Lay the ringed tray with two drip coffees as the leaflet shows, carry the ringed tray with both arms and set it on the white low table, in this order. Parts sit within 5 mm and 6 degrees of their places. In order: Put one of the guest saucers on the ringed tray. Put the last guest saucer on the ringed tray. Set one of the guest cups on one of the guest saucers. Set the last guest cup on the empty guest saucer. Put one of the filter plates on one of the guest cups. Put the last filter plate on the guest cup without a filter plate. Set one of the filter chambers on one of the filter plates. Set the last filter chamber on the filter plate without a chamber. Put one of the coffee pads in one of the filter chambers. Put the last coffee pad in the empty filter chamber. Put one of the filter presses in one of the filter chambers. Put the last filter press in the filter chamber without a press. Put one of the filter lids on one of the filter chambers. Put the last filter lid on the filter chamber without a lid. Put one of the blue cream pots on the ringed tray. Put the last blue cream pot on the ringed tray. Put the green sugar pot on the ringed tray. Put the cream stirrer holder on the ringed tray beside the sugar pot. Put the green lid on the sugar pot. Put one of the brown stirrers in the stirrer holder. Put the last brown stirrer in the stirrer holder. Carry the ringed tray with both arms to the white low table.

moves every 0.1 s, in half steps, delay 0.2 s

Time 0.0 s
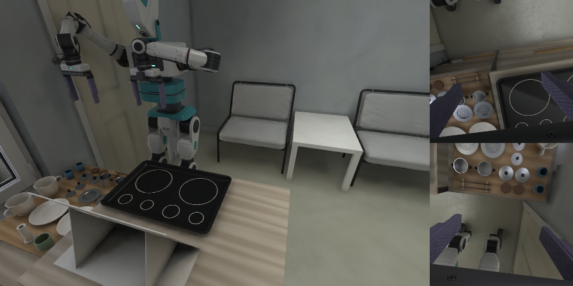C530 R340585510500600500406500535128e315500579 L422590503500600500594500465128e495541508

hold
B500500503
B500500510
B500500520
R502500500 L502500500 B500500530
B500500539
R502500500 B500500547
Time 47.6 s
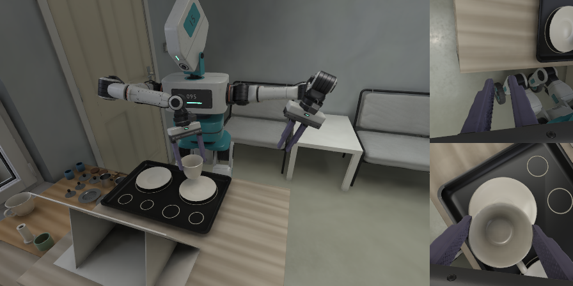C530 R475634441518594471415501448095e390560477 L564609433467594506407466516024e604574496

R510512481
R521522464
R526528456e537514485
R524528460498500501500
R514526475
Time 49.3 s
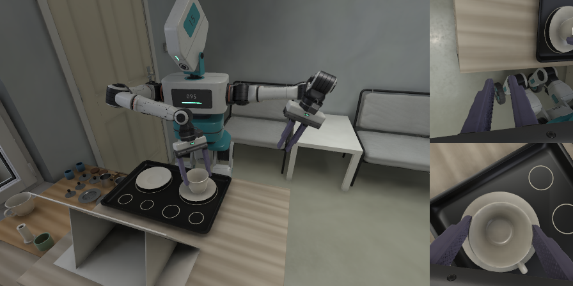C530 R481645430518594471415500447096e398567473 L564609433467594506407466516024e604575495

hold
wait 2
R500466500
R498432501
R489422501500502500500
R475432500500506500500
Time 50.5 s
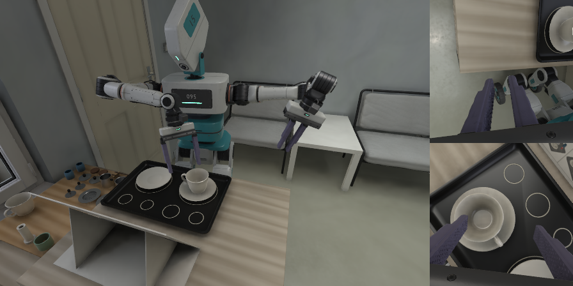C530 R462630430515593466409500459109e383560480 L564609433467594506407466516024e604575495

R394518501497522499500
R394518501497522499500
R394520502496520502500
R394520502496520502500
R394518502497522499500e444514557
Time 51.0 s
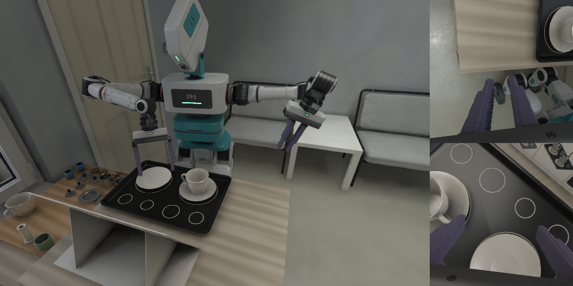C530 R433636431509591461402500478116e362563494 L564609433467594506407466516024e604575495

R394518502497522499500e450514559
R395516500496522502500e453518557
R394518502496522502500e460524556
R394520502496522502500e462524559
R394518501496522500500e468524558
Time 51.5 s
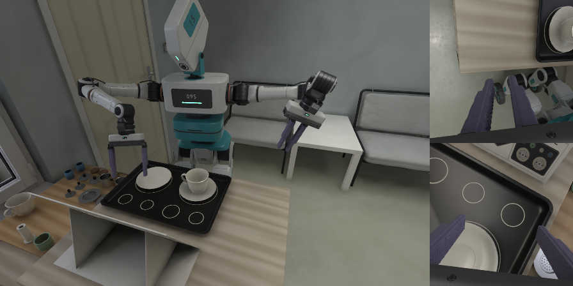C530 R404641431500590456400500499116e348569510 L564609433467594506407466516024e604574496

R394516501496522500500e473522555
R394518502496522502500e477522551
R393520503496522502500e480520552
R392518501495522503500
R394516501495522503500
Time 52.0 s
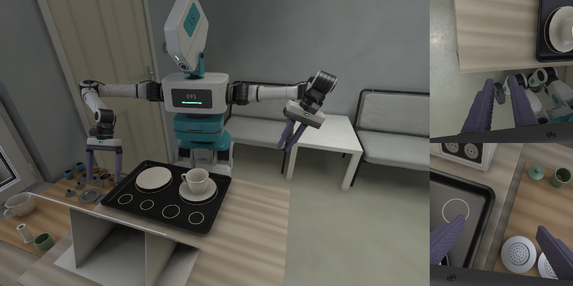C530 R374646432491588454402500520116e340575526 L564609433467594506407466516024e604575496

R393518503496522502500
R393518503496522502500
R394516502495522503500
R394516502495522503500
R393518503496522502500
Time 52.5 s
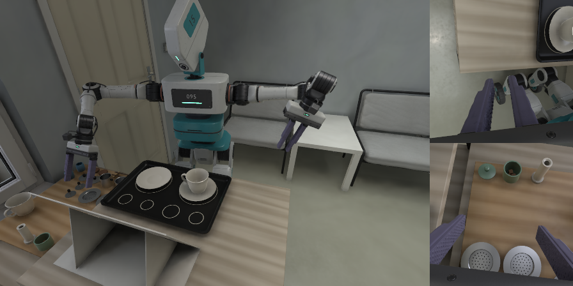C530 R344651432480586453408500540116e338580535 L564609433467594506407466516024e604575496

R393518503497520504500e500500504
R394518505497522504500
R394516502495522503500
R394518505496522505500
R394516505496522505500
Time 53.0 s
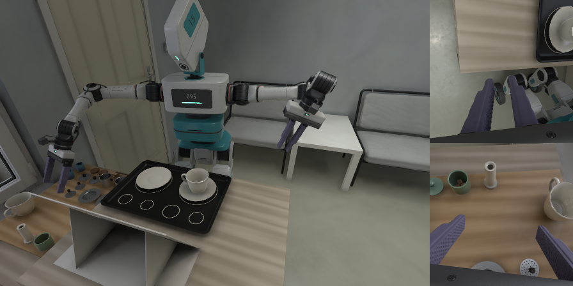C530 R314656433469584456418500557116e337582536 L564609433467594506407466516024e604575496

R394516502497522504500
R394516502497522504500
R394518502496522505500
R403516505496520505500e511508453
R440510503
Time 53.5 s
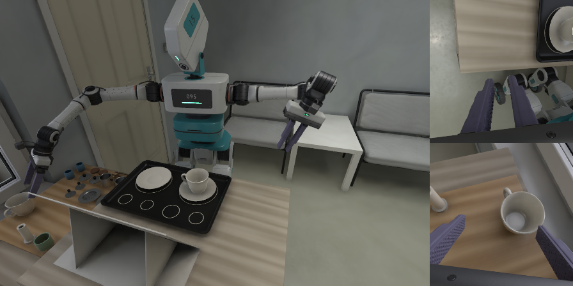C530 R285661435458582461432500573116e339584528 L564609433467594506407466516024e604575496

hold
hold
hold
R500500500500502500500
hold
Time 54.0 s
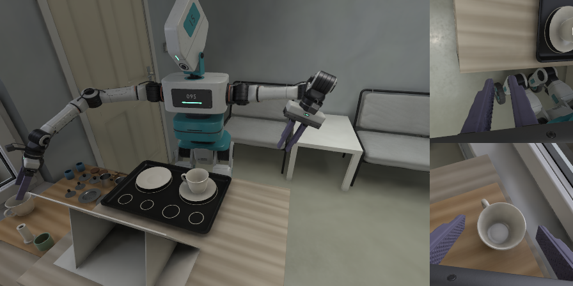C530 R277662435455581462435500576116e340585524 L564609433467594506407466516024e604574496

R489508492
R473524480
R470536478500502500500
R478538485
R488534491
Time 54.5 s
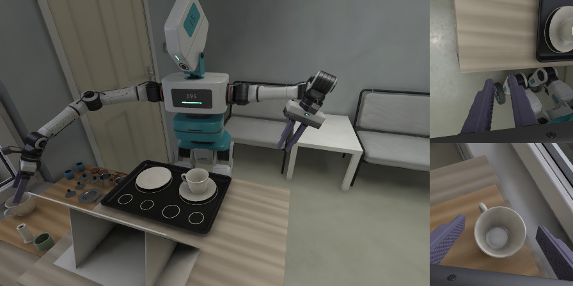C530 R272667432455581463437500577116e343589517 L564609432467594506407466516024e604574496

R494534497
R497530499
R500524500
R500516500
hold
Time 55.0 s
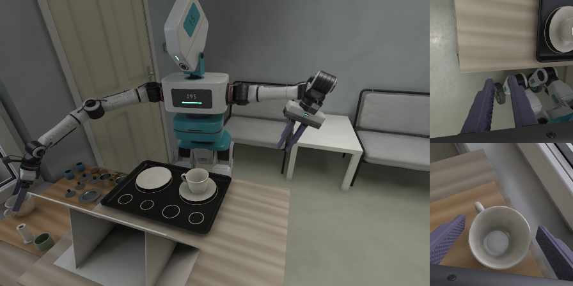C530 R271675431455581463437500578116e346595511 L564609433467594506407466516024e604574496

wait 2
R500500500500500500460
R500500500500500500460
R500500500500500500460
hold
R500500500500500500460
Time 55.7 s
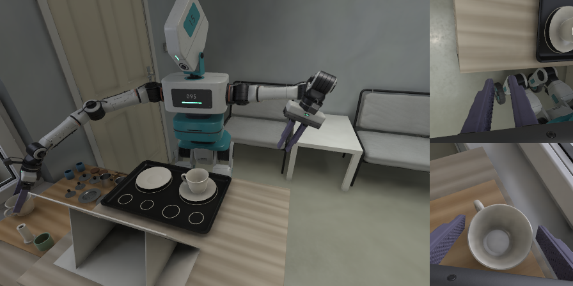C530 R271676431454581463437500578096e346596511 L564609433467594506407466516024e604574496

R501500502500500500490
R501500502500500500490
R500500500500500500490
hold
hold
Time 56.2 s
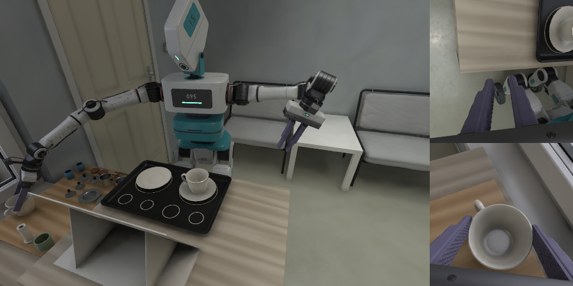C530 R271676431454581463437500577095e346596511 L564609433467594506407466516024e604574496

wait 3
R503472501
R510442501500504500500
R535430502500514500500
R563434503499524498500
R578436506499530498500
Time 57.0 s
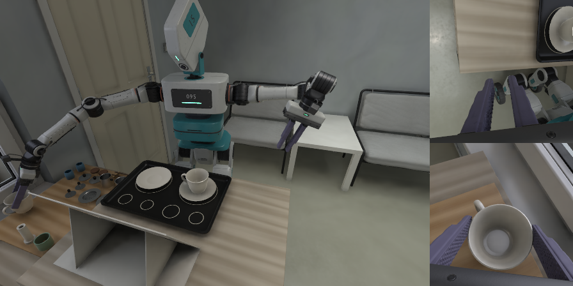C530 R273668431453581464439500579095e343588516 L564609433467594506407466516024e604574496

R585434506502532499500
R585432506502532499500
R587432505500532500500
R590436506500532500500
R591442505500534500500
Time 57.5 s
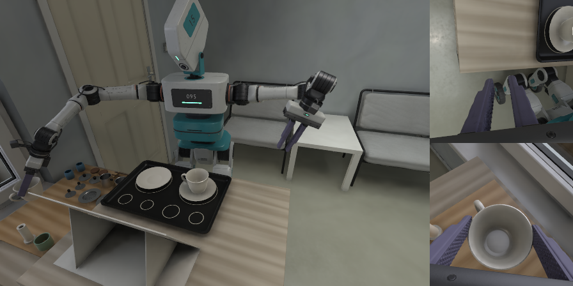C530 R294650433445581479464500593095e342577519 L564609432467594506407466516024e604574495

R593448504502534499500
R597456507502532499500
R601468507502532499500
R603476506500534500500
R608484507502534499500e542482443
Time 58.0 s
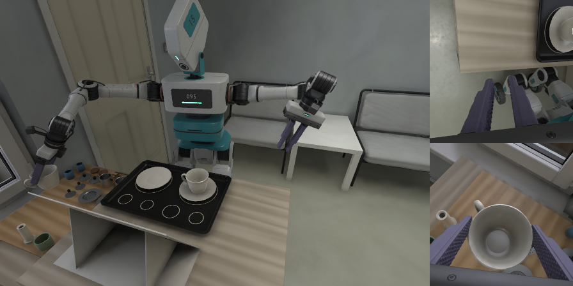C530 R320636435441581497494500600095e348570509 L564609433467594506407467516024e604574495

R611492508501532497500e545484444
R613496507500532500500e550490441
R615500506502532499500e555496441
R615502506502532499500e561490444
R613500507501534497500e567482448
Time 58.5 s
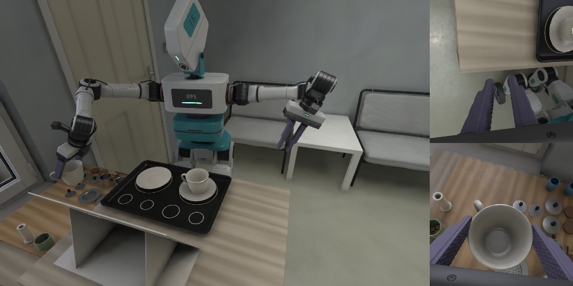C530 R350633437443581515526500597095e361566493 L564609433467594506407467516024e604574496

R613498507499534498500e572478452
R613498507500532500500e577480457
R612500506500532500500
R614500505500532500500e571506464
R613500507500532500500e576500468
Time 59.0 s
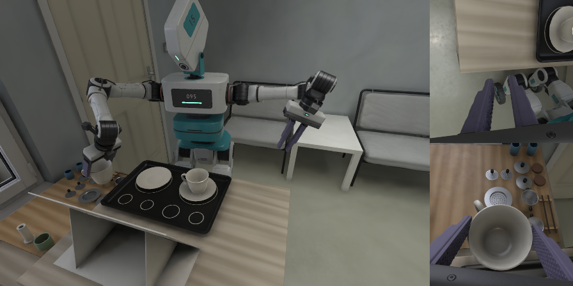C530 R381633439451581533555500584095e381563480 L564609433467594506407467516024e604575495

R612498506500532500500e576504473
R612498506500532500500
R614500505500532500500
R614500505500532500500e578516485
R608500506499530498500e578506490
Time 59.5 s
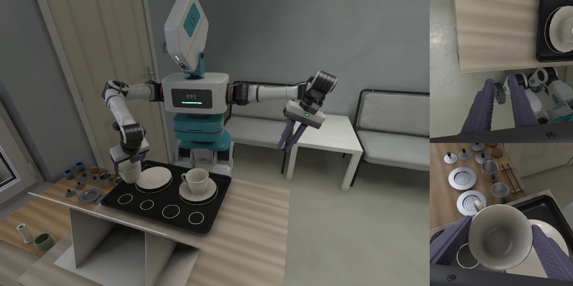C530 R412633440463581547578500562095e402566472 L564609433467594506407467516024e604574495

R569498502499518498500e551502498
R522498499498506501500
R500500500
R498500501500500500500
R499500503
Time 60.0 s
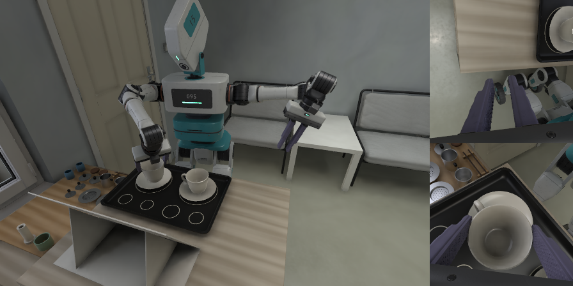C530 R431633441472581552588500547095e414567471 L564609433467594506407466516024e604574496

R488510520
R476520540
R473524551
R475526550
R482528535
